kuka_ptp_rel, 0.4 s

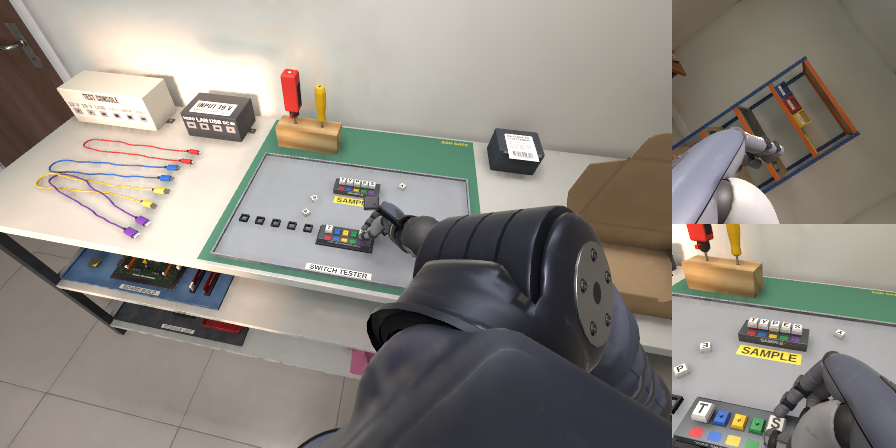R joints -42 21 31 129 11 -53 80, 329 -468 894, 51 18 -84, 34 -94 0, 4, tips 16 32 125, 16 58 126, 7 44 68, -10 41 60, -22 40 55. L joints 45 22 -9 129 -15 -83 116, 580 297 1396, 96 -24 13, -24 -97 -3, 96, tips 15 12 123, 21 -106 124, 4 -106 125, -13 -107 122, -28 -104 102. Torso joints 773. Base. Head -52 50. Camera 97 -60 1479, 39 -50 -77, -79 -61 0

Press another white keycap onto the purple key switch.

R: PTP_REL {A1 -4.04, A2 2.16, A3 -0.84, A4 -3.37, A5 1.56, A6 11.68, A7 -5.13}
R: GRIP(0.0)
R: SET_thumb({thumb_x 3.2, thumb_y 28.5, thumb_z -15.4})
R: SET_index({index_x 5.9, index_y -27.5, index_z -17.4})
R: SET_middle({middle_x 0.1, middle_y 0.1, middle_z -3.7})
R: SET_ring({ring_x 0.2, ring_y 0.9, ring_z -2.5})
R: SET_little({little_x -0.4, little_y 0.5, little_z -1.9})
L: PTP_REL {A1 0.09, A2 -0.10, A3 -0.19, A4 -0.27, A5 -0.15, A6 0.11, A7 0.05}
